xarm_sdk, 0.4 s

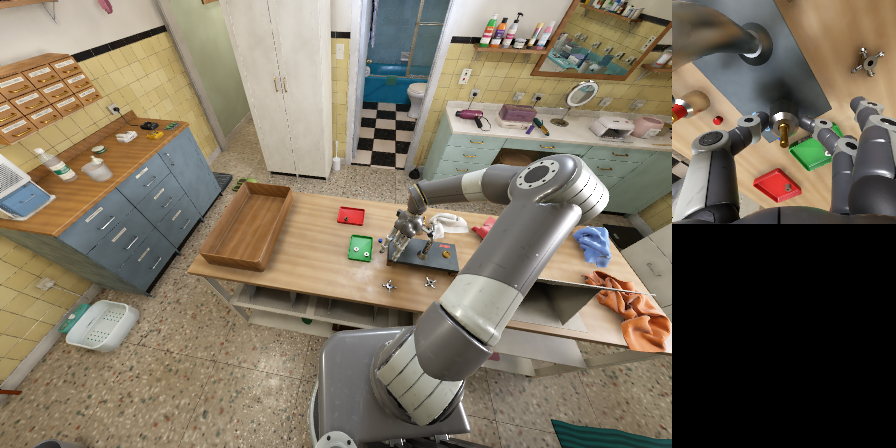R 563 -177 116, 0 0 -100, -61 79 0, 37, tips 0 -31 176, 30 95 176, 0 29 178, -30 99 175. Base. Camera 16 151 926, 63 -4 -77, -7 -100 0
arm.set_servo_cartesian([563.0, -177.1, 116.2, 179.8, 0.1, -142.1])
arm.set_gripper_position(208)
arm.move_thumb(0.0, -31.2, 175.7)
arm.move_index(30.3, 95.0, 176.0)
arm.move_middle(0.0, 29.3, 178.0)
arm.move_ring(-30.3, 99.5, 174.9)
base.move(0.0, 0.0, 0.0)

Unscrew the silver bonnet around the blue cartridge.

arm.set_servo_cartesian([563.1, -177.1, 116.0, 180.2, 0.0, -174.8])
arm.set_gripper_position(280)
arm.move_thumb(0.0, -38.5, 175.8)
arm.move_index(30.3, 109.9, 168.0)
arm.move_middle(0.0, 36.0, 178.1)
arm.move_ring(-30.3, 109.3, 168.8)
base.move(0.1, 0.0, 0.0)
